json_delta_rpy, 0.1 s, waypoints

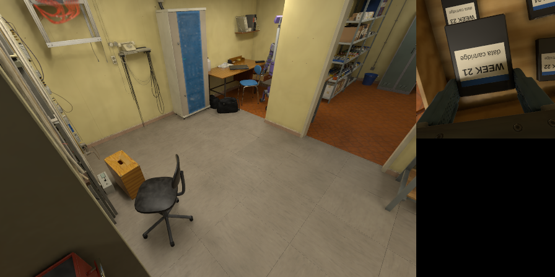R 488 116 127, 23 16 -96, 59 -81 0, 79. Base. Camera -3539 1548 1330, 81 -1 -59, -5 -100 -5

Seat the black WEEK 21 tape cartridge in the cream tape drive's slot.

{"arm": {"position": {"x": 9.9, "y": 5.9, "z": 8.6}, "rotation": {"roll": -0.4, "pitch": 0.7, "yaw": 0.3}, "grip": 0.74}}
